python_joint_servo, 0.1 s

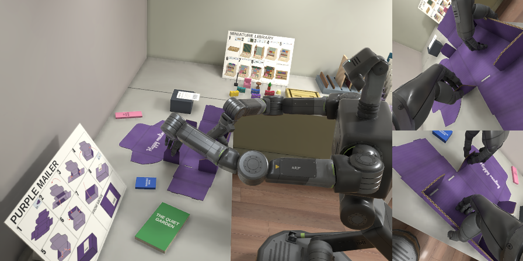R joints 80 13 -65 86 54 -94 50, 540 2 808, -31 -4 -95, 93 20 -31, 60, tips 15 9 125, 21 83 126, 4 84 125, -12 84 121, -28 86 110. L joints 89 12 -54 35 89 -79 -78, 699 106 845, 21 0 -98, -1 100 0, 4, tips 15 -35 124, 21 -55 125, 4 -53 125, -12 -52 122, -28 -55 109. Torso joints 177. Base. Camera 367 1104 1658, 20 -81 -56, -95 -30 9
right.servo_j([1.392, 0.234, -1.141, 1.496, 0.943, -1.646, 0.881])
right.gripper.move(0.060)
right.move_thumb(0.015, 0.009, 0.125)
right.move_index(0.021, 0.083, 0.126)
right.move_middle(0.004, 0.084, 0.125)
right.move_ring(-0.012, 0.084, 0.121)
right.move_little(-0.028, 0.086, 0.110)
left.servo_j([1.558, 0.216, -0.938, 0.604, 1.548, -1.376, -1.366])
left.gripper.move(0.004)
left.move_thumb(0.015, -0.035, 0.124)
left.move_index(0.021, -0.055, 0.125)
left.move_middle(0.004, -0.053, 0.125)
left.move_ring(-0.012, -0.052, 0.122)
left.move_little(-0.028, -0.055, 0.109)
torso.move(0.177)
base.move(0.000, 0.000, 0.000)

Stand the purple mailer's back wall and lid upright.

right.servo_j([1.384, 0.228, -1.147, 1.477, 0.950, -1.646, 0.873])
right.gripper.move(0.068)
right.move_thumb(0.015, 0.010, 0.124)
right.move_index(0.022, 0.096, 0.125)
right.move_middle(0.004, 0.089, 0.126)
right.move_ring(-0.012, 0.085, 0.121)
right.move_little(-0.027, 0.086, 0.109)
left.servo_j([1.512, 0.290, -0.953, 0.785, 1.534, -1.315, -1.295])
left.gripper.move(0.001)
left.move_thumb(0.015, -0.040, 0.123)
left.move_index(0.021, -0.052, 0.125)
left.move_middle(0.004, -0.051, 0.125)
left.move_ring(-0.012, -0.050, 0.122)
left.move_little(-0.028, -0.051, 0.109)
